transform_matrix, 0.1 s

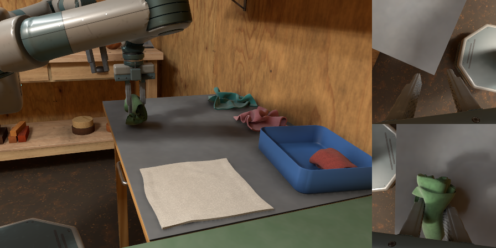R 465 -162 849, 3 -1 -100, 97 -24 3, 30. L 442 169 940, 9 -24 -97, -94 -34 0, 50. Base. Camera 76 -1135 1203, 48 80 -35, 86 -51 3
right matrix: 0.244 0.969 0.027 0.465 0.970 -0.244 -0.006 -0.162 0.001 0.028 -1.000 0.849; gripper: 0.030
left matrix: 0.329 -0.940 0.087 0.442 -0.909 -0.341 -0.239 0.169 0.255 0.000 -0.967 0.940; gripper: 0.050
base: 0.000 0.000 0.000

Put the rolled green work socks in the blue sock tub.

right matrix: 0.253 0.966 0.051 0.474 0.968 -0.252 -0.011 -0.168 0.002 0.052 -0.999 0.877; gripper: 0.029
left matrix: 0.329 -0.940 0.088 0.443 -0.909 -0.341 -0.239 0.169 0.255 -0.001 -0.967 0.940
